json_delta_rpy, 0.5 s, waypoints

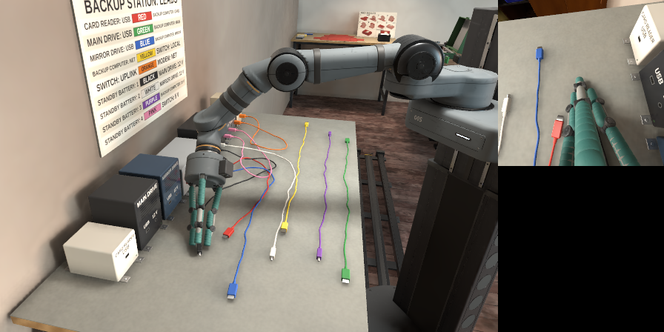R 736 -43 25, 33 67 -67, 92 -8 38, 24. Base. Camera 900 618 552, -35 -82 -45, -92 39 1

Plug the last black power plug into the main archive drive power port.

{"arm": {"position": {"x": 0.5, "y": 0.2, "z": -5.8}, "rotation": {"roll": -0.4, "pitch": 0.0, "yaw": 0.0}, "grip": 0.11}}
